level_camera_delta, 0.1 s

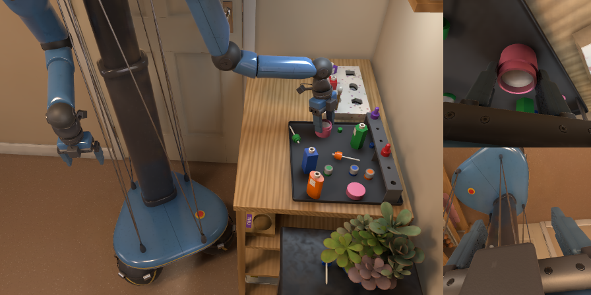R -490 901 822, -4 99 13, -100 -3 -6, 94. L 333 955 1009, 16 97 -20, 78 0 62, 54. Base. Camera 1821, -3 72 69, 100 5 0

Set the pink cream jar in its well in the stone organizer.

L500495500500500500493 B500500500
